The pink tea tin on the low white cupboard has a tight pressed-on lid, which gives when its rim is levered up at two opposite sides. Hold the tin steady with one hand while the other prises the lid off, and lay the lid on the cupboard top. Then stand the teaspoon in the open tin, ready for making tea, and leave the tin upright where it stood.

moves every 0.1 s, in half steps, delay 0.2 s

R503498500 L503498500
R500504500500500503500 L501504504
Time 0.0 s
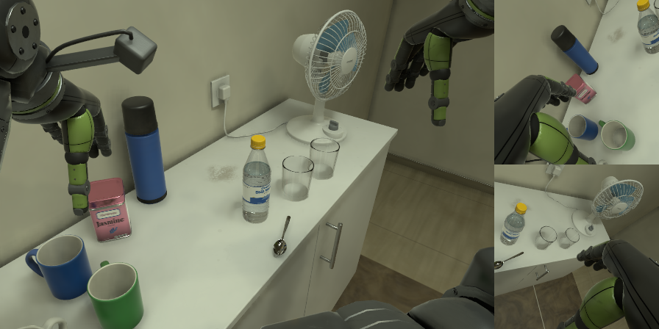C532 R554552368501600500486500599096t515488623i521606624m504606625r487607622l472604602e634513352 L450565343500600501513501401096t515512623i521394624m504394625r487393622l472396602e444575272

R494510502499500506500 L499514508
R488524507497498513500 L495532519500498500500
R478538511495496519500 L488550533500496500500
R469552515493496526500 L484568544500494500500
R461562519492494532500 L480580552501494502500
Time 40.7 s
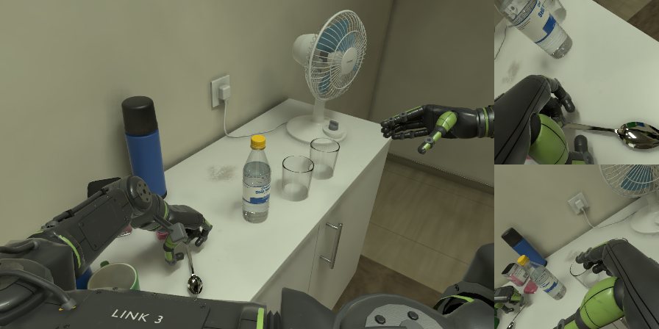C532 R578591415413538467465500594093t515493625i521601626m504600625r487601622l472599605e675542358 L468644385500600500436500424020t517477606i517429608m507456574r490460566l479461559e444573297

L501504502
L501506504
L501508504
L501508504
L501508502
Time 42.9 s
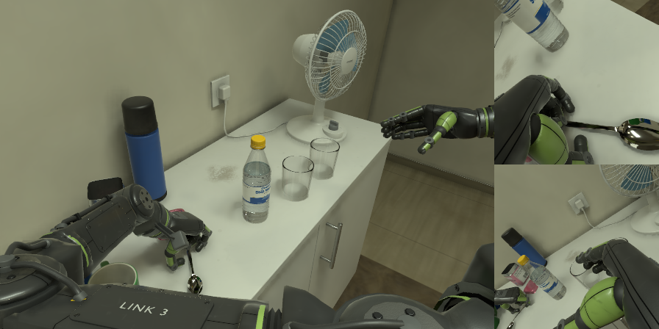C532 R578591415413538467465500594093t515493625i521601626m504600625r487601622l472599605e675542358 L468650387500600500436500423019t517477606i517429608m507456574r490460566l479461559e445575301

Li501505500
Lt500499500i500505500
Lt501499500i501505500
Lt501497500i501505500
Lt500496500i500505500
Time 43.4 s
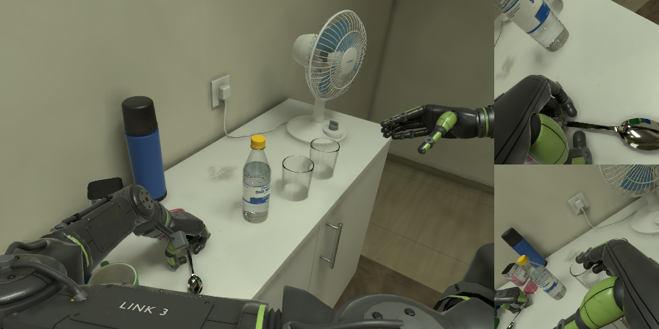C532 R578591415413538467465500594093t515493625i521601626m504600625r487601622l472599605e675542358 L468650387500600500436500423010t517472607i518437608m507456574r490460566l479461559e445575301

Lt500496500i500505500
Lt500496500i501505500
Lt500497500i501505500
Lt500499500i500501500
Lt500497498i500503498m500500499r500500499l500500499
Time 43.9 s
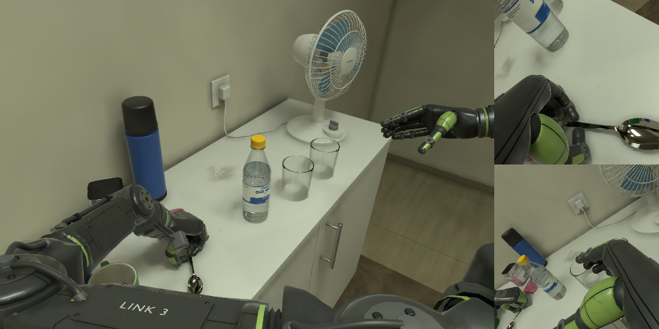C532 R578591415413538467465500594093t515493625i521601626m504600625r487601622l472599605e675542358 L468650387500600500436500423002t517467607i519444608m507456574r490460566l479461559e445575301

L502500499t501493495i501507495m500500497r500500497l501500497
Lt502491494i502509494
L502500499m500500497r500500497
Lt501494499i502508497m500500497r500500497l501500498
Lt500498501i500505498m500500497l500500498
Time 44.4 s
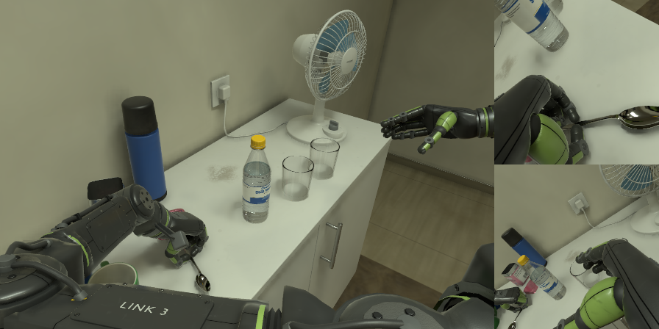C532 R578591415413538467465500594093t515493625i521601626m504600625r487601622l472599605e675542358 L468650387500600500436500424000t518464604i519446607m507456571r490460563l479461557e445576301

Lt500500502i500504499m500500497r500499498l500499498
Lm500500499
hold
hold
L502498499
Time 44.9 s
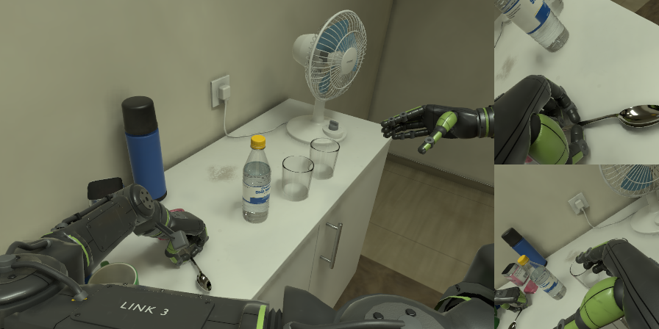C532 R578591415413538467465500594093t515493625i521601626m504600625r487601622l472599605e675542358 L468650387500600500436500423000t517464605i519447608m507456567r490460560l479460554e445576301

L500496497i500503498m500500501r500499501l500500501
L500492497
L502484499
L504474499501498502500
L503464497503498503500
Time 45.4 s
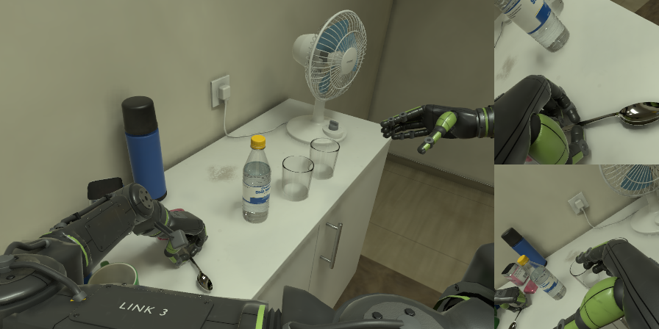C532 R578591415413538467465500594093t515493625i521601626m504600625r487601622l472599605e675542358 L467649387500600500436500423000t517465606i519447608m507456568r490459561l478460555e445575301

L502454499504496507500t501497500i501504498
L498444501506494511500
L493438504508490516500
L487436506511488520500t500497499i501505498
L482438510513486523500i501505497
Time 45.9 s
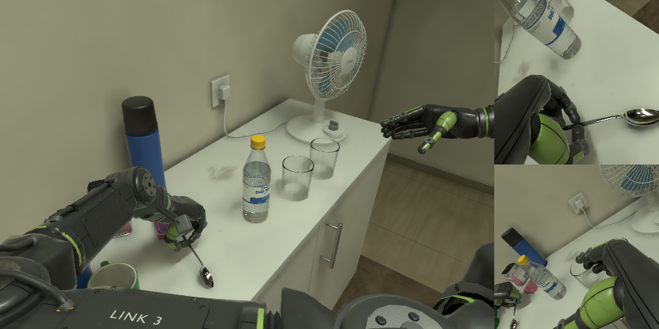C532 R578591415413538467465500594093t515493625i521601626m504600625r487601622l472599605e675542358 L467638387494600503439499421000t519464606i519447608m507456568r490459561l478460555e444573297

L477442513515484524500
L474444516516482526500
L471442516519482526500
L471444516519482526500
L471444516517482527500
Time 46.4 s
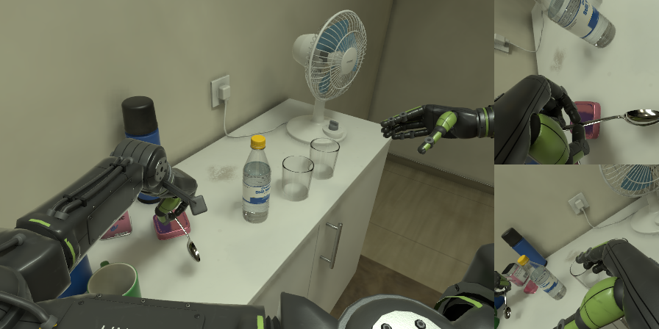C532 R578591415413538467465500594093t515493625i521601626m504600625r487601622l472599605e675542358 L460623391472595513452498412000t519464606i520447608m507456568r490459561l478460555e443570292

L473444517517482527500
L471444518517482527500
L470446517517482527500
L468450518516482529500e503490516
L465456521514482530500e503488523
